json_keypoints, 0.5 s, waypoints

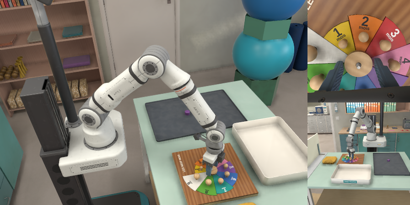R 535 -236 43, 0 1 -100, 73 68 0, 55. Base. Camera 199 -983 1005, 10 80 -59, 98 -18 -6
{"arm": {"points": [535.5, -237.1, 163.3, 507.7, -261.6, 43.2, 562.5, -210.9, 43.4]}, "base": [0.0, 0.0, 0.000]}

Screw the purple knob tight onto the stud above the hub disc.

{"arm": {"points": [537.7, -151.9, 217.2, 513.4, -173.2, 97.1, 561.6, -128.5, 97.4]}, "base": [0.1, 0.0, 0.000]}
